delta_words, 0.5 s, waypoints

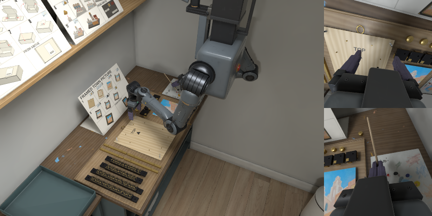R 112 1280 1652, -68 66 32, 43 0 90, 5. L -151 1267 1328, 0 100 0, 43 0 90, 94. Base. Camera 1370, 1 68 74, 100 -2 0

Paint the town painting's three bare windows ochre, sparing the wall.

R right 30 up 24 near 77 close 5 L right 0 tipaway 0
